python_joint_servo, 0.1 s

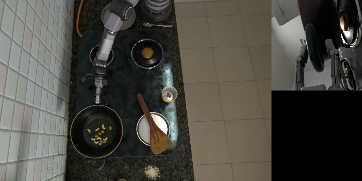R joints -9 81 57 137 56 -63, 710 223 182, 73 68 0, 0 0 -100, 33. Camera 734 486 1083, -20 -18 -96, -68 74 0
arm.servo_j([-0.152, 1.409, 0.992, 2.394, 0.980, -1.098])
arm.gripper.move(0.033)

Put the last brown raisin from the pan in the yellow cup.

arm.servo_j([-0.152, 1.409, 0.992, 2.394, 0.980, -1.099])
